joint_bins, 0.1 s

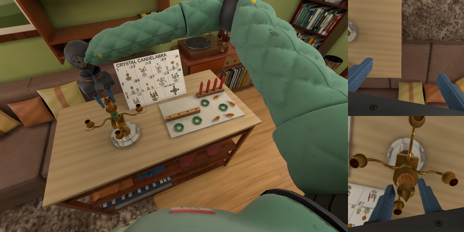R joints 100 8 -102 104 -83 80 -124, 613 166 279, 0 0 -100, -62 78 0, 40. L joints 21 110 -8 110 114 -95 16, 539 598 556, 0 0 -100, 0 100 0, 110. Torso joints 746. Base. Head -9 50. Camera 137 -63 705, 63 -8 -78, -16 -99 -3

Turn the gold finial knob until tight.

128 128 128 128 129 128 126 92 128 128 128 128 128 128 128 255 128 128 128 128 128 128
